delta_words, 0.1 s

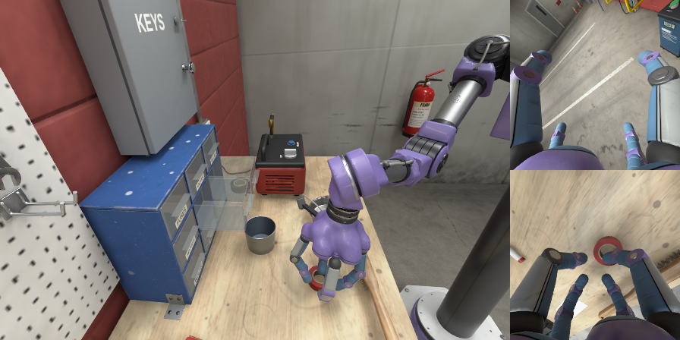R 120 521 353, -15 98 -10, 97 12 -23, 46, tips 0 -33 179, 33 0 179, 0 33 179, -33 0 179. L 988 -35 -186, -5 50 -86, -100 -1 5, 195, tips 0 110 179, 110 0 179, 0 -110 179, -110 0 179. Camera 574, -4 52 85, 100 7 0

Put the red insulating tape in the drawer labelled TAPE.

R down 1 away 1 close 1t500500500i500500500m500500500r500500500 L right 0
